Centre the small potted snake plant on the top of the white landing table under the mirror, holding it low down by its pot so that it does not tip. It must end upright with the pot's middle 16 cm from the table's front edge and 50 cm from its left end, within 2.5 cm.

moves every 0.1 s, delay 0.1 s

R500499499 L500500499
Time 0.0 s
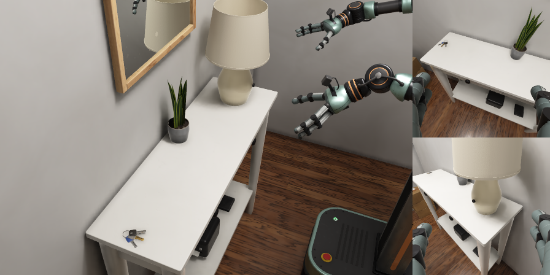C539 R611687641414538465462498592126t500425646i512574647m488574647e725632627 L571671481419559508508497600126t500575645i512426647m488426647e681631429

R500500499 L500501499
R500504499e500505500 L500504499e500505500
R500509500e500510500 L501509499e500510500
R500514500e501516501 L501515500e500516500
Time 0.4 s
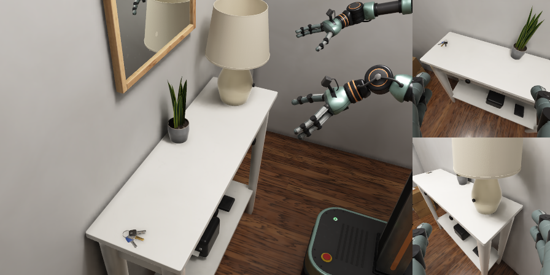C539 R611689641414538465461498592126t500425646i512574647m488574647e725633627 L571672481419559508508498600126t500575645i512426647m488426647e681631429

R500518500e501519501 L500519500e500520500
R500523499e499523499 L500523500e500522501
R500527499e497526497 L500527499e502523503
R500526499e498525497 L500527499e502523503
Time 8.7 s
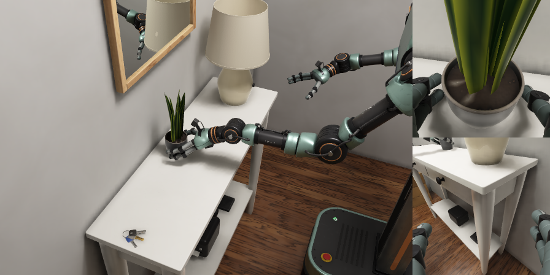C539 R611747641414538465462498592126t500425646i512574647m488574647e726692627 L478737525415547524527500596098t500559645i512444646m488444646e602700484

Lt500497500i500506500m500506500
Lt500496500i500506500m500506500
Lt500496500i500506500m500506500
Lt500496500i500506500m500506500
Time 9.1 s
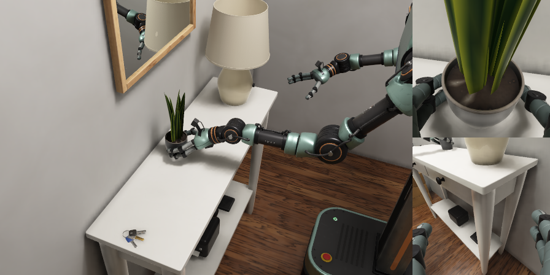C539 R611747641414538465462498592126t500425646i512574647m488574647e726692627 L478737525415547524527500596087t500555645i512451646m488451646e602700484

Lt500496500i500505500m500505500
Lt500496500i500506500m500506500
Lt500495500i500500501m500505500
Lt500495500i500499500m500505500
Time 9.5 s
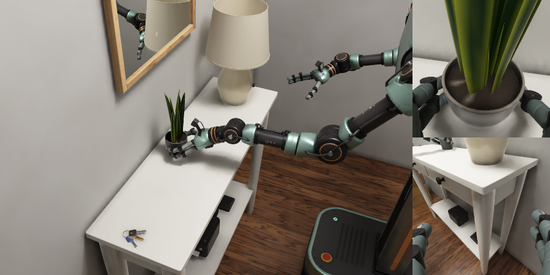C539 R611747641414538465462498592126t500425646i512574647m488574647e726692627 L478737525415547524527500596078t500551645i512455646m488456646e602700484

Lt500500501m500501500
Lt500492500i500507500m500506500
Lt500483499i500514499m500513499
Lt500476497i500519498m500519498
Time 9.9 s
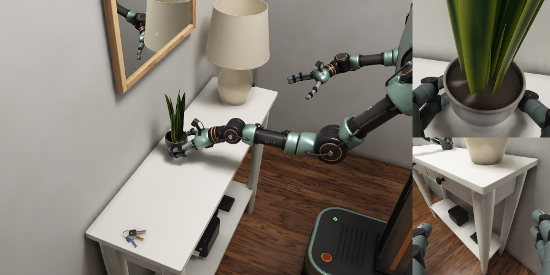C539 R611747641414538465462498592126t500425646i512574647m488574647e726692627 L478737526415547524527500596074t500548646i512456647m488459646e602700484

hold
Lt500476497i500519498m500520497
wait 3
L501498499
L501496499
L501492499
L500487499
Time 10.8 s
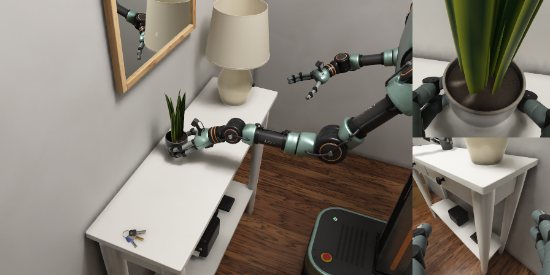C539 R611747641414538465462498592126t500425646i512574647m488574647e726692627 L478737525415547524527500596071t500547645i512457647m488459646e602700484

L500484499
L501483499
L501485499
L501488499
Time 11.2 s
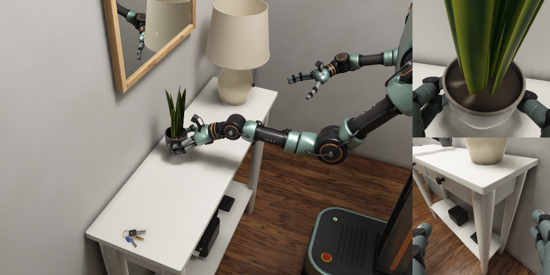C539 R611747641414538465462498592126t500425646i512574647m488574647e726692627 L478731525415547524528500596071t500547645i512457647m488459646e603700484

L501492499
hold
hold
L501498499
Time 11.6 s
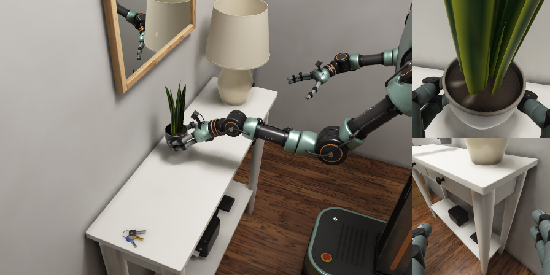C539 R611747641414538465462498592126t500425646i512574647m488574647e726692627 L478729525415547524527500596071t500547645i512457647m488459646e603700484

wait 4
L501497500
hold
hold
hold
L510498501500501500500
L521498504500502500500
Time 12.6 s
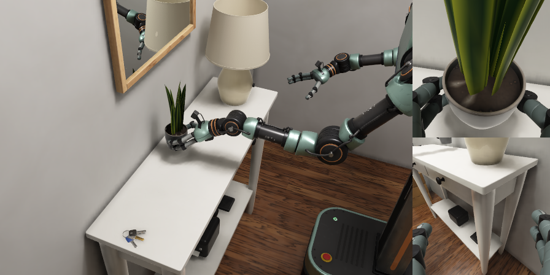C539 R611747641414538465462498592126t500425646i512574647m488574647e726692627 L478729526415547524527500596071t500547645i512457647m488459646e603700484

L533499506500504500500
L538498508500505500500
L539501508500506500500
L535504508501505500500
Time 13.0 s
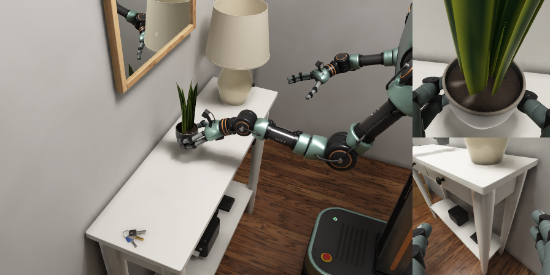C539 R611747641414538465462498592126t500425646i512574647m488574647e726692627 L490729528417547528532500595071t500547645i512457647m488459646e612706482

L524509505501503500500
L513513503
L505512501500501501500
L502510499
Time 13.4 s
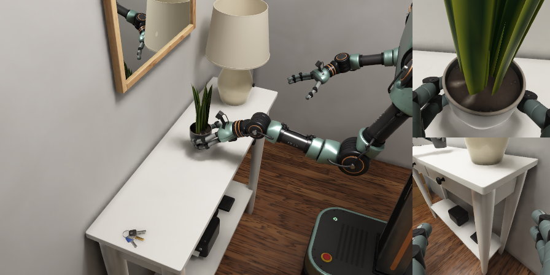C539 R611747641414538465462498592126t500425646i512574647m488574647e726692627 L500732531418547532537500593071t500547645i512457647m488459646e621709482

L501505498
L501504499
L501502499
L501501499
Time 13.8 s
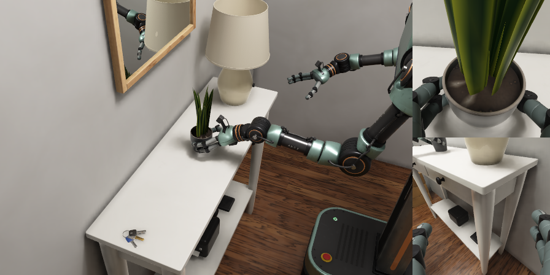C539 R611747641414538465462498592126t500425646i512574647m488574647e726692627 L500736531418547533537500593071t500547645i512457647m488459646e622710481

L501500499
hold
L501499499
hold
hold
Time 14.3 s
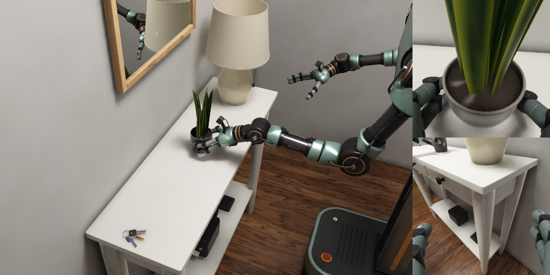C539 R611747641414538465462498592126t500425646i512574647m488574647e726692627 L500737531418547533537500593071t500547645i512457647m488459646e622710482

hold
hold
L501500499
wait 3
Lt500488499i500510499m500510499
L500499498t500499500i500500501m500500501
L500498498t500501500i500498500m500498500
Lt500502500i500497500m500497500
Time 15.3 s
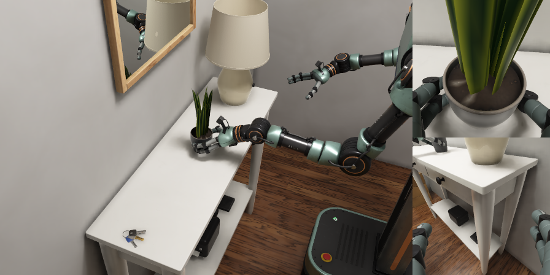C539 R611747641414538465462498592126t500425646i512574647m488574647e726692627 L501737532418547533537500593073t500548645i512457647m488459647e622710482

L500497499t500503500i500497499m500497499
L502497499t500507500i500492500m500490500
L508497496t500516500i500485500m500483500
L516497493t500521500i500478500m500480500
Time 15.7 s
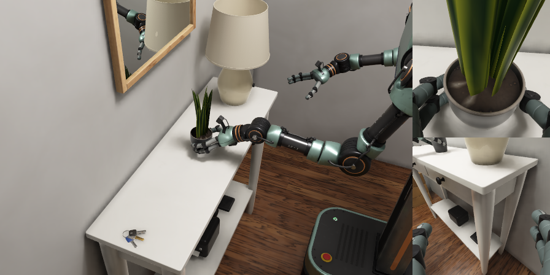C539 R611747641414538465462498592126t500425646i512574647m488574647e725692627 L501736531418547533537500593086t500554645i512450647m488451647e623710481

L525494489t500515501m500478500
L532492486500500500500i500487499
L536489484t500505499
L538486483i500496500
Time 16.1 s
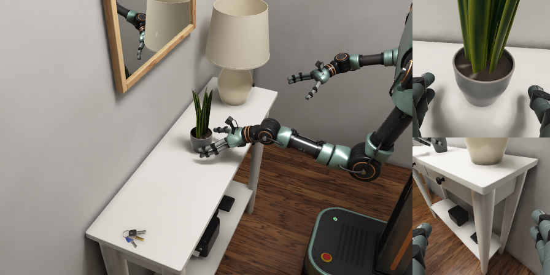C539 R611747641414538465462498592126t500425646i512574647m488574647e726692627 L512734527418547533537500593126t500572646i512428647m488426647e635713476

L534485485t500502499
L528485487
L521487490
L516490493
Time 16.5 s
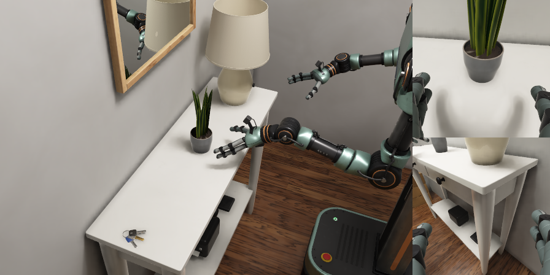C539 R611747641414538465462498592126t500425646i512574647m488574647e725692627 L525728521418547533537500593126t500575645i512426647m488426647e646714470

L509494496
hold
hold
hold
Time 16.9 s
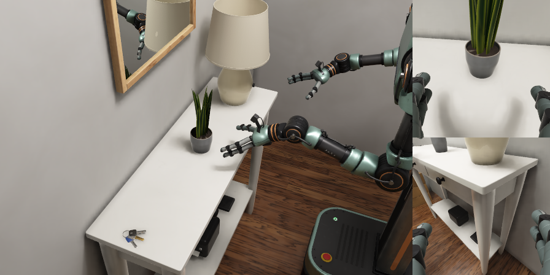C539 R611747641414538465462498592126t500425646i512574647m488574647e725692627 L528726520418547533537500593126t500575645i512426647m488426647e648714469

hold
hold
hold
hold
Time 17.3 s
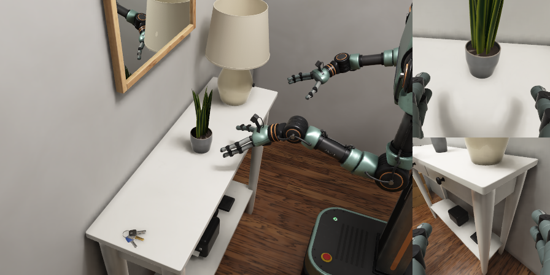C539 R611747641414538465462498592126t500425646i512574647m488574647e725692627 L528726520418547533537500593126t500575645i512426647m488426647e648714470

hold
hold
hold
hold
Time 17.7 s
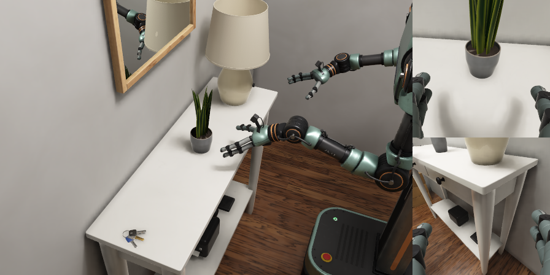C539 R611747641414538465462498592126t500425646i512574647m488574647e725692627 L528726520418547533537500593126t500575645i512426647m488426647e648714469

done
